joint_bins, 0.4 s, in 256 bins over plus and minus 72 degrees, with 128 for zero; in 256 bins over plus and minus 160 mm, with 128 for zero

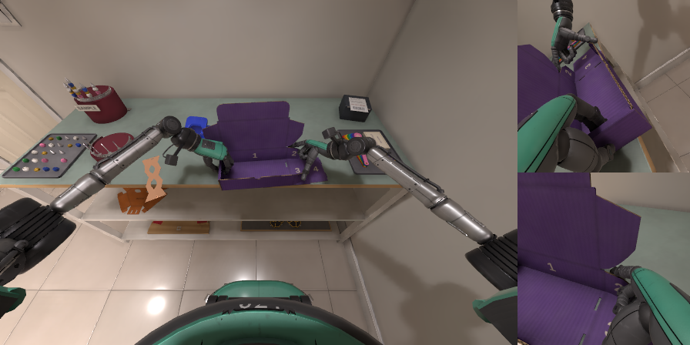R joints 37 45 -42 91 75 -46 25, 540 -135 826, -15 59 -79, 99 16 -7, 96, tips 14 -30 115, 22 125 114, 6 43 75, -10 40 66, -22 40 58. L joints 49 40 -50 82 91 -69 -63, 512 133 814, 1 -7 -100, -8 99 -7, 5, tips 15 -37 123, 23 -57 124, 6 -57 123, -10 -44 55, -22 -41 50. Torso joints 257. Base. Head 0 46. Camera 123 -1 1303, 61 0 -79, 0 -100 0

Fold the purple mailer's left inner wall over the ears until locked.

128 128 128 128 128 128 128 254 128 127 127 128 128 128 128 128 128 128 128 128 128 128 128 128 128 128 127 128 128 127 0 127 129 128 128 127 129 128 128 128 128 128 128 128 128 128 128 128 128 128 128 128
